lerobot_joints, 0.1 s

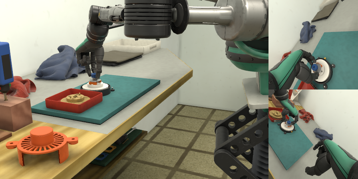R joints 104 80 -78 135 -104 76 -131, 429 -217 179, 0 1 -100, 99 16 0, 44, tips 15 6 125, 15 87 125, 7 43 74, -10 40 66, -22 39 60. L joints 102 36 -95 96 81 -52 19, 559 22 86, -1 1 -100, -71 70 1, 32, tips 15 -24 124, 24 -70 126, 6 -70 125, -10 -40 62, -22 -39 58. Torso joints 230. Base. Camera 170 1010 339, 24 -93 -28, -97 -24 -2
{"right_j1.pos": 103.8, "right_j2.pos": 79.6, "right_j3.pos": -77.8, "right_j4.pos": 135.3, "right_j5.pos": -103.7, "right_j6.pos": 76.2, "right_j7.pos": -131.4, "right_grip.pos": 46, "right_thumb_x.pos": 15.0, "right_thumb_y.pos": 6.0, "right_thumb_z.pos": 124.5, "right_index_x.pos": 15.0, "right_index_y.pos": 87.4, "right_index_z.pos": 125.1, "right_middle_x.pos": 6.7, "right_middle_y.pos": 43.0, "right_middle_z.pos": 73.6, "right_ring_x.pos": -9.8, "right_ring_y.pos": 40.0, "right_ring_z.pos": 65.7, "right_little_x.pos": -21.6, "right_little_y.pos": 38.7, "right_little_z.pos": 59.8, "left_j1.pos": 101.9, "left_j2.pos": 36.4, "left_j3.pos": -95.4, "left_j4.pos": 95.8, "left_j5.pos": 81.5, "left_j6.pos": -51.7, "left_j7.pos": 18.9, "left_grip.pos": 33, "left_thumb_x.pos": 14.6, "left_thumb_y.pos": -23.6, "left_thumb_z.pos": 124.2, "left_index_x.pos": 24.1, "left_index_y.pos": -70.4, "left_index_z.pos": 125.5, "left_middle_x.pos": 6.1, "left_middle_y.pos": -70.2, "left_middle_z.pos": 125.3, "left_ring_x.pos": -10.0, "left_ring_y.pos": -40.2, "left_ring_z.pos": 62.1, "left_little_x.pos": -21.7, "left_little_y.pos": -39.5, "left_little_z.pos": 57.6, "t1.pos": 229.5, "forward.pos": 0.0, "left.pos": 0.0, "turn_left.pos": 0.0}

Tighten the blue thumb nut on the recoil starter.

{"right_j1.pos": 103.8, "right_j2.pos": 79.7, "right_j3.pos": -77.8, "right_j4.pos": 135.2, "right_j5.pos": -103.7, "right_j6.pos": 76.1, "right_j7.pos": -131.4, "right_grip.pos": 46, "right_thumb_x.pos": 15.0, "right_thumb_y.pos": 6.3, "right_thumb_z.pos": 124.6, "right_index_x.pos": 15.1, "right_index_y.pos": 87.6, "right_index_z.pos": 125.1, "right_middle_x.pos": 6.7, "right_middle_y.pos": 43.0, "right_middle_z.pos": 73.3, "right_ring_x.pos": -9.8, "right_ring_y.pos": 39.9, "right_ring_z.pos": 65.7, "right_little_x.pos": -21.4, "right_little_y.pos": 38.7, "right_little_z.pos": 59.8, "left_j1.pos": 104.6, "left_j2.pos": 33.2, "left_j3.pos": -98.1, "left_j4.pos": 100.5, "left_j5.pos": 64.6, "left_j6.pos": -61.9, "left_j7.pos": 56.6, "left_grip.pos": 33, "left_thumb_x.pos": 14.7, "left_thumb_y.pos": -23.3, "left_thumb_z.pos": 124.3, "left_index_x.pos": 24.1, "left_index_y.pos": -70.1, "left_index_z.pos": 125.5, "left_middle_x.pos": 6.0, "left_middle_y.pos": -70.6, "left_middle_z.pos": 125.3, "left_ring_x.pos": -10.2, "left_ring_y.pos": -40.2, "left_ring_z.pos": 63.5, "left_little_x.pos": -21.7, "left_little_y.pos": -39.4, "left_little_z.pos": 58.9, "t1.pos": 229.5, "forward.pos": 0.0, "left.pos": 0.2, "turn_left.pos": 0.0}
